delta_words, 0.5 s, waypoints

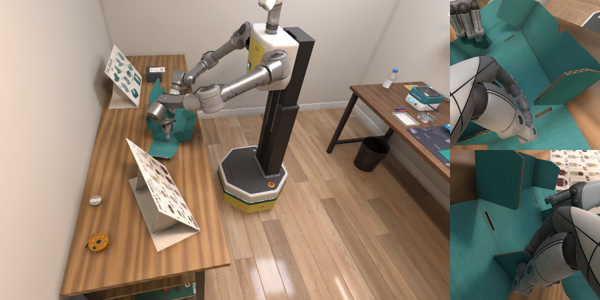R -294 980 1352, -44 89 -12, 23 -2 -97, 0, tips 18 40 122, 20 54 121, 7 49 68, -11 46 60. L -261 984 1121, 7 98 -20, -6 -20 -98, 0, tips 18 -42 121, 20 -59 123, 7 -49 67, -11 -46 60. Base. Camera 1022, 4 69 72, 100 -6 0

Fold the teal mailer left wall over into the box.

R down 6 away 1 tipaway 0t503528485i505479485m500500500r500500500 L right 15 up 41 near 6 tipleft 7 open 18t497517501i497483501m500501511r500503510 B500500500
